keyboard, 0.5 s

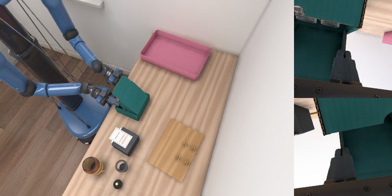R -230 999 483, 89 10 -45, 45 -1 89, 2. L -165 993 609, 86 31 -40, 42 0 91, 2. Base. Camera 1123, -5 89 46, 100 6 0

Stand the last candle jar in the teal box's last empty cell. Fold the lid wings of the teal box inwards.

R> a1 x2 L> a1 r1 z17
